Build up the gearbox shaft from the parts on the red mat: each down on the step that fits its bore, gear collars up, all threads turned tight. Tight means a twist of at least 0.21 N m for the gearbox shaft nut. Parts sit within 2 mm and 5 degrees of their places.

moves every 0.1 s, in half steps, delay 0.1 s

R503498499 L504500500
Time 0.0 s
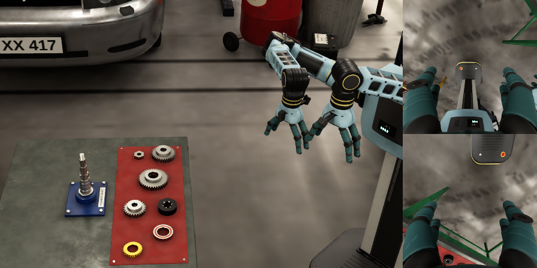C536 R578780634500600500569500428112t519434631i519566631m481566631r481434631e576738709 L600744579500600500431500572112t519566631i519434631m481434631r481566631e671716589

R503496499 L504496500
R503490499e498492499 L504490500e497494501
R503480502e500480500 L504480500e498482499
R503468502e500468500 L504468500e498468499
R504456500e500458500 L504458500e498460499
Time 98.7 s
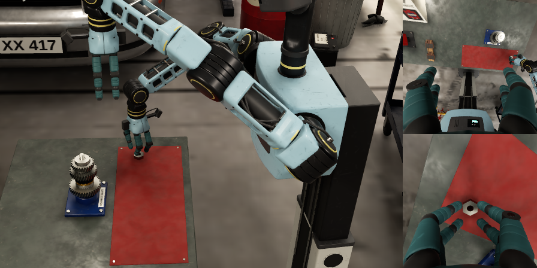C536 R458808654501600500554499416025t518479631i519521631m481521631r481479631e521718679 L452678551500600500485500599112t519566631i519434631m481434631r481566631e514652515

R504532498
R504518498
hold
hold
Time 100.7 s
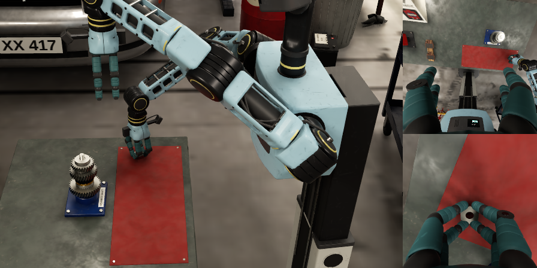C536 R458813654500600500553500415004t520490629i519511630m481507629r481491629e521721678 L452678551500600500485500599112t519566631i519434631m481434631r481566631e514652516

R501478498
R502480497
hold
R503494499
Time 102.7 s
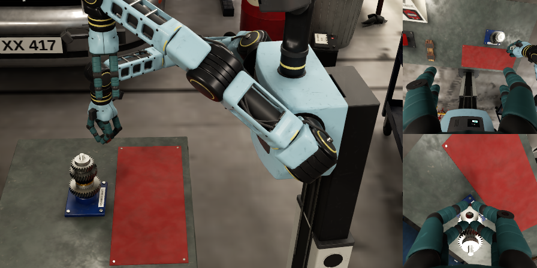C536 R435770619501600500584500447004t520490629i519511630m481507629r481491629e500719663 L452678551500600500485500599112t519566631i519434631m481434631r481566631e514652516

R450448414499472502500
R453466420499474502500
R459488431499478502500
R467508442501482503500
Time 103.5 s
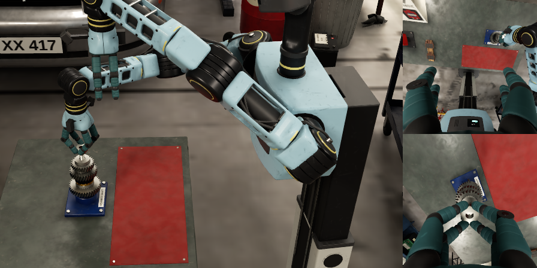C536 R422766598500600500594500467004t520490629i519511630m481507629r481491629e486716641 L452678550500600500485500599112t519566631i519434631m481434631r481566631e514652516

hold
hold
hold
hold
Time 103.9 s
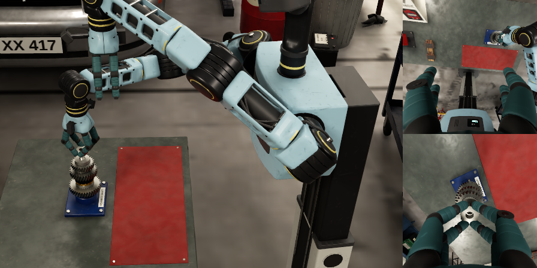C536 R422768599500600500594500467004t520490629i519511630m481507629r481491629e486717641 L452678551500600500485500599112t519566631i519434631m481434631r481566631e514652516

R502500497
R502504497
R502508497
R504510498
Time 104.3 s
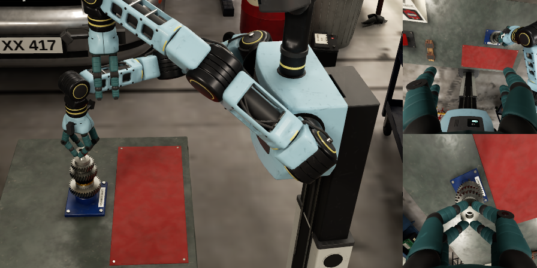C536 R422768598500600500594500467004t520490629i519511630m481507629r481491629e486717640 L452678551500600500485500599112t519566631i519434631m481434631r481566631e514652516

R504512498
R503512499
R503512499
R503512499
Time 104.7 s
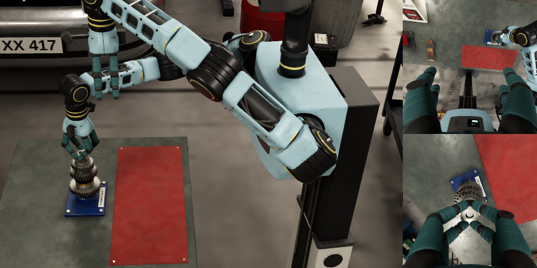C536 R422771598500600500594500467004t520490629i519511630m481507629r481491629e486718640 L452678551500600500485500599112t519566631i519434631m481434631r481566631e514652516

R503508499500500500500
hold
hold
hold
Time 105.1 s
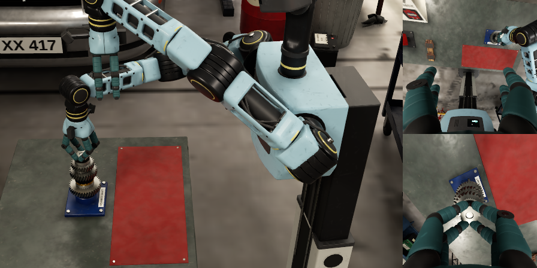C536 R422771598500600500594500467004t520490629i519511630m481507629r481491629e486718640 L452678550500600500485500599112t519566631i519434631m481434631r481566631e514652516

R503504499500544500500
R503504499500586500500
R503502499500620500500
R504502500500632500500
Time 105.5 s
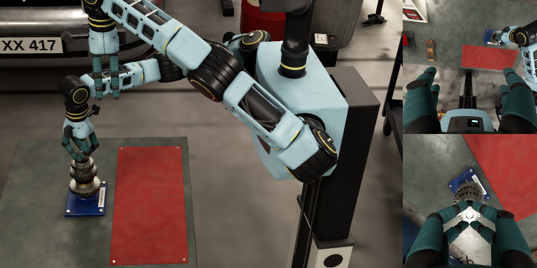C536 R422771598500600500582500442004t520490629i519511630m481507629r481491629e487719639 L452678550500600500485500599112t519566631i519434631m481434631r481566631e514652516

R504502500500636500500
R504502500500636500500e501508494
R504502500500636500500
R504502500500636500500
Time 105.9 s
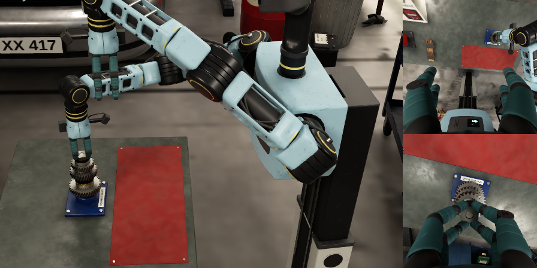C536 R422771598500600500518500402004t520490629i519510630m481507629r481491629e487721638 L452678550500600500485500599112t519566631i519434631m481434631r481566631e514652516

R504502500500636500500
R504502500500636500500
R504502500500636500500
R505502499500636500500
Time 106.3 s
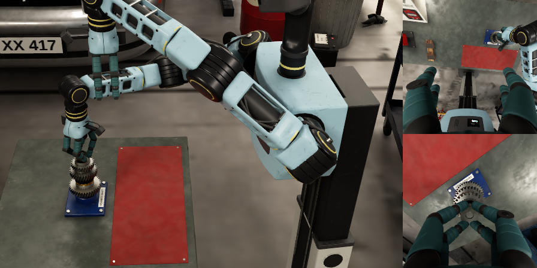C536 R422771598500600500444500417004t520490629i519511630m481507629r481491629e488723637 L452678550500600500485500599112t519566631i519434631m481434631r481566631e514652516

R505502499500636500500
R505500499502636501500
R505500499502636501500
R504500498502636501500e503510486
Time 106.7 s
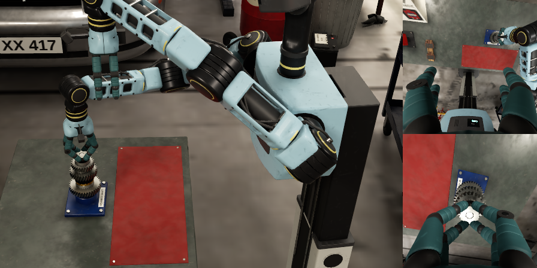C536 R422771599500600500402500481004t520490629i519511630m481508629r481491629e488725636 L452678551500600500485500599112t519566631i519434631m481434631r481566631e514652516

R504500498499636502500
R504500498499636502500
R504500498500634500500
R503500499500634500500
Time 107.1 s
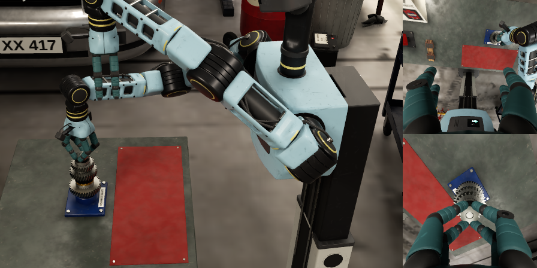C536 R422772599500600500417500556004t520490629i519511630m481508629r481491629e489728634 L452678551500600500485500599112t519566631i519434631m481434631r481566631e514652516

R503500499500634500500
R503500499500634500500
R501500498500636500500
R501500498502636501500e503508479
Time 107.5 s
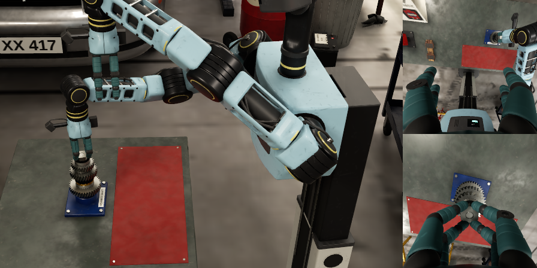C536 R422772599500600499480501598004t520490629i519510630m481508629r481491629e490731631 L452678550500600500485500599112t519566631i519434631m481434631r481566631e514652516

R501498498502636501500
R500500500502628501500i500483492m500488494r500514493
R500500500500594500500t499504498i500490495m500495497r500508496
R500498500500554500500t499494501i500503499m500507501r500495500
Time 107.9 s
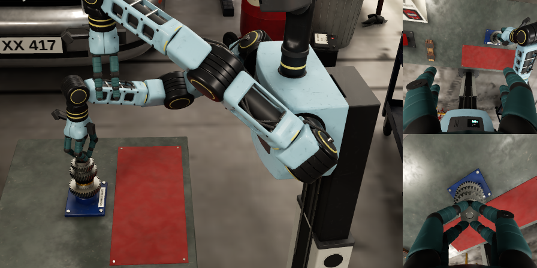C536 R422772598500600500554500584004t520490629i519510630m481508629r481491629e491733627 L452678550500600500485500599112t519566631i519434631m481434631r481566631e514652516

R502498501500524500500t499487502i500512501m500515503r500486502
Rt499486502i500514501m500517503r500484502
R502498501t499488501i500514501m500516502r500485501
Rt500496500i500507500m500508500r500493500
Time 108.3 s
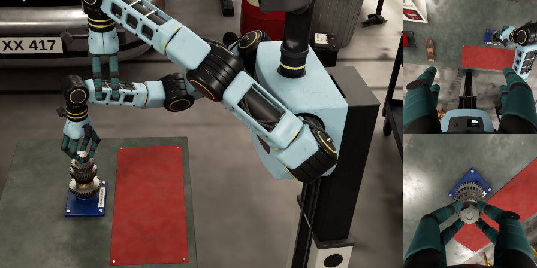C536 R422772599500600500567500574027t519478631i519521631m481521631r481479631e492734626 L452678550500600500485500599112t519566631i519434631m481434631r481566631e514652516

Ri500502500m500502500r500498500
Ri500499500r500501500
R504498498500476500500t500501500m500498500
R504500498500432500500r500501500
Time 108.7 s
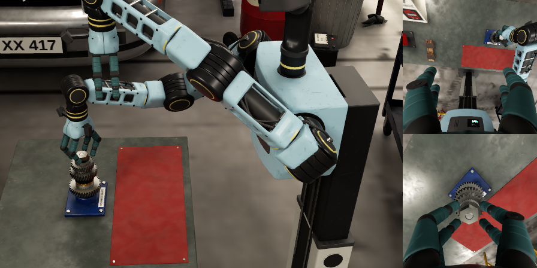C536 R422772599500600500566500575033t519475631i519525631m481525631r481475631e492734626 L452678551500600500485500599112t519566631i519434631m481434631r481566631e514652515

R503500499500392500500
R503498499500370500500
R503498499500364500500
R503498499500362500500
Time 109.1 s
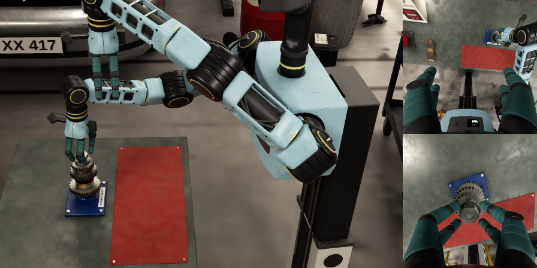C536 R422772599500600500513500599032t519476631i519524631m481524631r481476631e491732628 L452678551500600500485500599112t519566631i519434631m481434631r481566631e514652515

R503498499500362500500e490478522
R503498499500362500500
R503498499500362500500
R503498499500362500500
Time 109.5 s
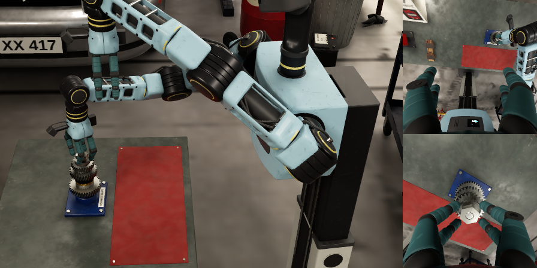C536 R422772599500600500438500578032t519476631i519524631m481524631r481476631e490729632 L452678550500600500485500599112t519566631i519434631m481434631r481566631e514652516

R504498498500360500500
R503498499500360500500
R503496499500362500500
R503498499501362498500
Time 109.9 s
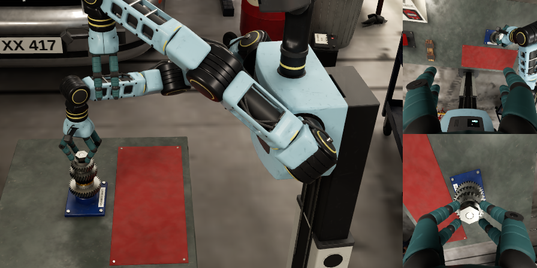C536 R422772599499600500400499509032t519476631i519524631m481524631r481476631e489727635 L452678551500600500485500599112t519566631i519434631m481434631r481566631e514652516

R504498498501362498500
R504498498501360498500
R504498498500360500500
R503498499500362500500
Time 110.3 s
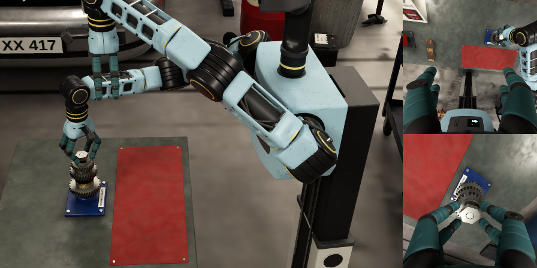C536 R422772598500600500425500434032t519476631i519524631m481524631r481476631e488724636 L452678551500600500485500599112t519566631i519434631m481434631r481566631e514652516

R503498499500362500500e493480508
R504498500501362498500
R503498499501362498500
R504498498501362498500
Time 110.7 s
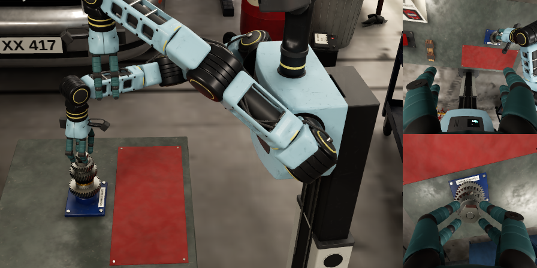C536 R422772599500600500495500400032t519476631i519524631m481524631r481476631e488722638 L452678551500600500485500599112t519566631i519434631m481434631r481566631e514652516

R504498498500360500500
R504498498500360500500
R504498498500360500500t500502500i500498500m500497500r500502500
R504498498500362500500t500506499i500491498m500491498r500509498
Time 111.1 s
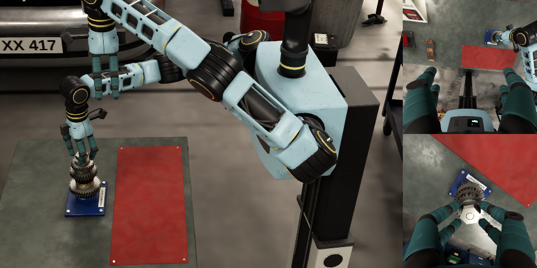C536 R422772598500600500569500428032t519476631i519524631m481524631r481476631e487720639 L452678551500600500485500599112t519566631i519434631m481434631r481566631e514652516

R503498499500362500500t500502499i500497499m500497499r500503499
R503498499500362500500t500507498i500490497m500490497r500510497
R503498499500384500500t500504501i500498501m500497501r500502501
R504496498500422500500t500503501
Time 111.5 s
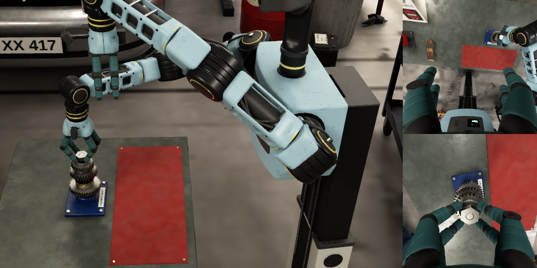C536 R422772599500600500600500499020t519481630i519517629m481517630r481482629e487718640 L452678551500600500485500599112t519566631i519434631m481434631r481566631e514652516

Rt500497501i500499502m500504501r500501502
R503498499500486500500i500498501r500503501
Ri500496500r500504500
Ri500495500m500502500r500501500
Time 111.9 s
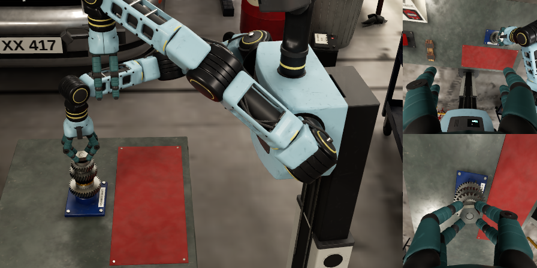C536 R422772599500600500597500524019t519480631i519516631m481519631r481484631e486717640 L452678551500600500485500599112t519566631i519434631m481434631r481566631e514652516

Ri500495500r500499500
Rt500504499i500494498m500493499r500507498
Rt500509497i500487494m500486495r500515494
R504498498499502502500t500513496i500482491m500480493r500521491
R504498498501536503500m500484493e498498499
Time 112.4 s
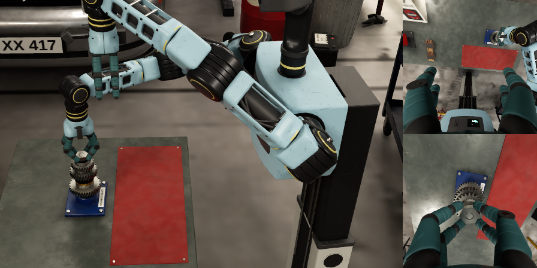C536 R422772599500600500597500523013t519483630i519513631m481516630r481485631e486717640 L452678551500600500485500599112t519566631i519434631m481434631r481566631e514652516

R504498498502578501500t500508497
R504498498500614500500
R503496499500632500500m500487495
R503496499500638500500
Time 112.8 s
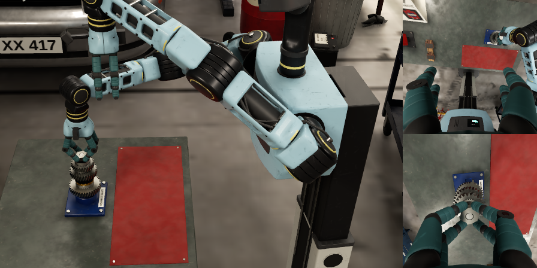C536 R422772598500600500599500489005t519489628i519510629m481513629r481488630e487718640 L452678551500600500485500599112t519566631i519434631m481434631r481566631e514652516

R503496499500640500500
R503496499500640500500e499506490
R503496499500640500500
R503496499500640500500
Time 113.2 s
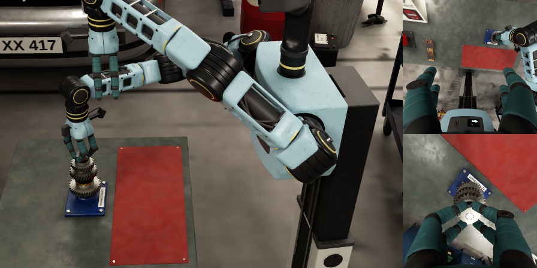C536 R422772598500600500561500421004t519489628i519510629m481513629r481488630e487720639 L452678551500600500485500599112t519566631i519434631m481434631r481566631e514652516

R503496499500640500500
R503496499500638500500
R504496500500638500500
R504496500500638500500
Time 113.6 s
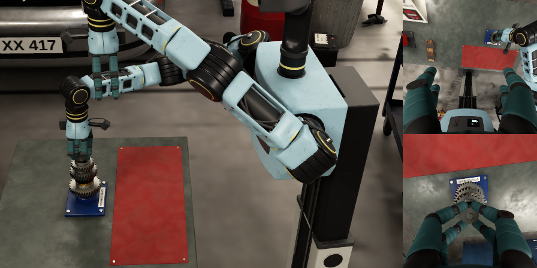C536 R422772598500600500485500401004t519489628i519510629m481512629r481488630e488722638 L452678550500600500485500599112t519566631i519434631m481434631r481566631e514652516

R504496500500640500500
R504496500500640500500
R504496500500640500500e501508487
R504496500500640500500
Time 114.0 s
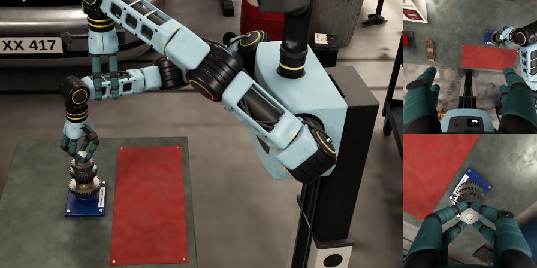C536 R422772598500600500418500443004t519489628i519510630m481512629r481489630e488725636 L452678550500600500485500599112t519566631i519434631m481434631r481566631e514652516

R504496500500638500500
R504496500500638500500
R504496500501638503500
R505496499501640503500
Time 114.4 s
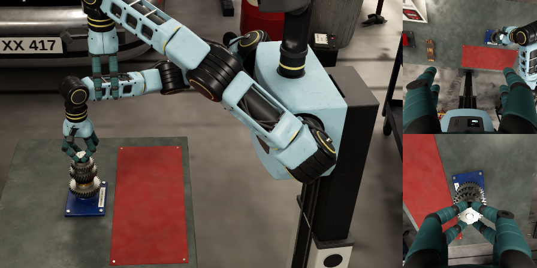C536 R422772598501600500402501519004t519489628i519510629m481512629r481489630e489727635 L452678550500600500485500599112t519566631i519434631m481434631r481566631e514652515

R505496499502640501500
R505496499500640500500e502510480
R505496499500638500500
R505496499499638502500
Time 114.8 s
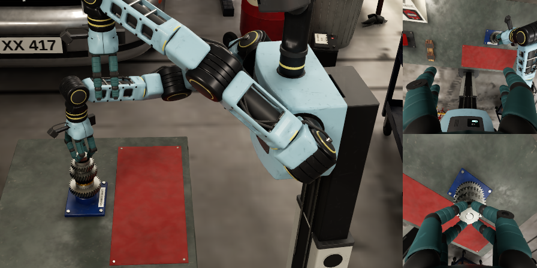C536 R422772599500600500446500584004t519489628i519510629m481512629r481489630e490730632 L452678551500600500485500599112t519566631i519434631m481434631r481566631e514652516

R505496499501638503500
R504496498502640501500
R504496498500638500500m500489495
R504496498500606500500t499501500i500491496m500493497r500511495
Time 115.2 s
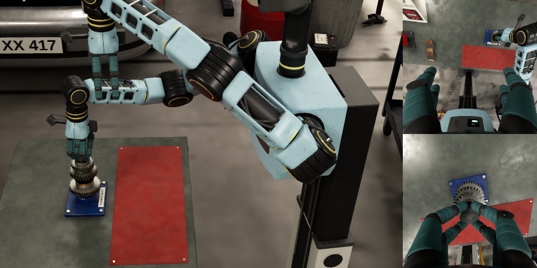C536 R422772599500600500524500597004t519489628i519509629m481512629r481488630e491732629 L452678551500600500485500599112t519566631i519434631m481434631r481566631e514652515

R504496498502564501500t499494501i500503499m500502500r500500498
R504496498502528501500t499488503i500513501m500511502r500490501
Rt499488503i500515502m500512502r500488501
Rt500489502i500514502m500513502r500487501
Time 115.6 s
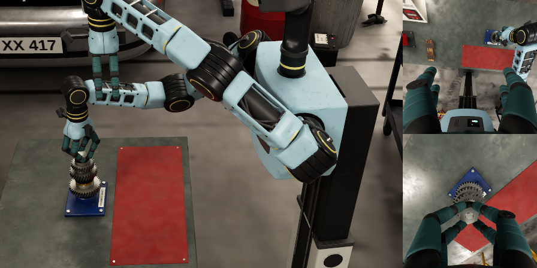C536 R422772599500600500566500575012t519484629i519513629m481514629r481486630e492734626 L452678551500600500485500599112t519566631i519434631m481434631r481566631e514652516

Rt500495501i500507501m500507501r500493501
R503500499500500500500t500499500i500502500m500502500r500497500
hold
R503498499500484500500m500499500r500501500e494490506
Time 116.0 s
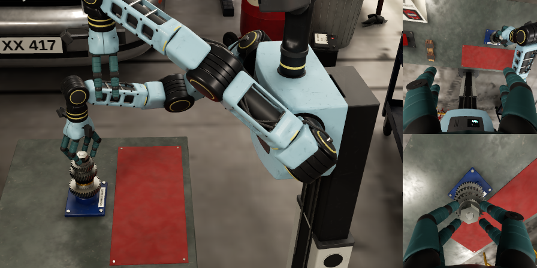C536 R422772598500600500566500575034t519475631i519525631m481525631r481475631e492734626 L452678551500600500485500599112t519566631i519434631m481434631r481566631e514652516

R503498499500442500500t500501500
R503498499500400500500
R503498499500374500500
R503498499500364500500
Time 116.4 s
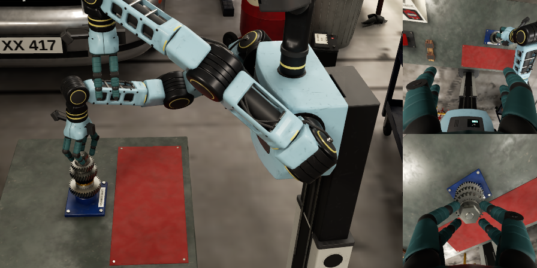C536 R422772599500600500536500593032t518476631i519524631m481524631r481476631e491733628 L452678551500600500485500599112t519566631i519434631m481434631r481566631e514651515

R503498499500362500500
R503496499500362500500
R503496499500362500500
R504498498500362500500e491478520
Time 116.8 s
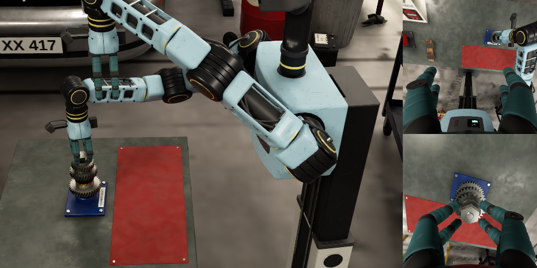C536 R422772599500600500458500591032t518476631i519524631m481524631r481476631e490730631 L452678551500600500485500599112t519566631i519434631m481434631r481566631e514651515

R503498499500362500500
R503498499500362500500
R504498500501362498500
R504498498501362498500
